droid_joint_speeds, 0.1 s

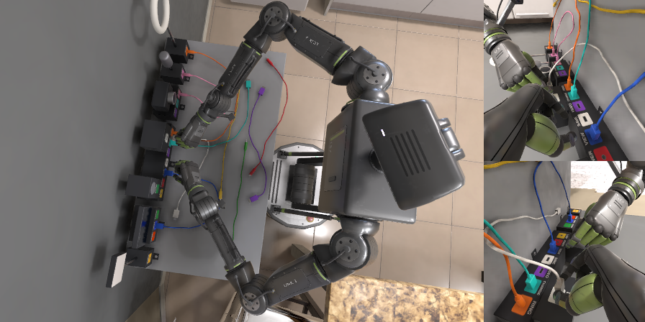R joints 83 35 -109 94 23 -14 0, 594 -46 114, 79 6 -61, -7 100 0, 7, tips 15 31 124, 16 62 125, 6 44 65, -10 42 57, -22 41 52. L joints 53 39 -70 97 49 -27 -50, 583 71 101, 79 -4 -61, 5 100 -1, 13, tips 15 -27 124, 15 -67 126, 7 -43 74, -10 -40 66, -21 -39 59. Torso joints 444. Base. Camera 340 145 1131, 2 -14 -99, -99 -15 1

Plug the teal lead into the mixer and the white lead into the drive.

[-0.09, -0.04, 0.02, -0.13, -0.04, 0.08, -0.02, 1.00, 0.000, 0.000, 0.000, 0.000, 0.000, 0.000, 0.000, 0.000, 0.000, 0.000, 0.000, 0.000, 0.000, 0.000, 0.000, 0.00, 0.00, 0.00, 0.00, 0.00, 0.00, 0.00, 0.87, 0.000, 0.000, 0.000, 0.000, 0.000, 0.000, 0.000, 0.000, 0.000, 0.000, 0.000, 0.000, 0.000, 0.000, 0.000, 0.000, 0.000, 0.000, 0.00]
